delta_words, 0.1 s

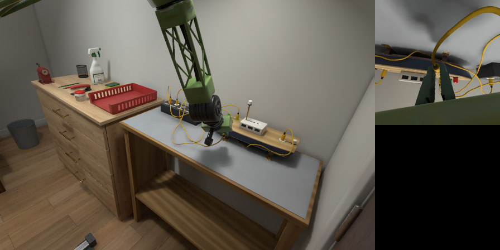R 188 421 709, 47 71 53, -87 29 39, 12. Base. Camera 1345, 3 48 88, 100 -6 0

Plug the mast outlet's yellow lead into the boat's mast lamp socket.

R right 17 up 12 near 7 tipnear 8 ccw 12 tipright 8 close 12 B500500500
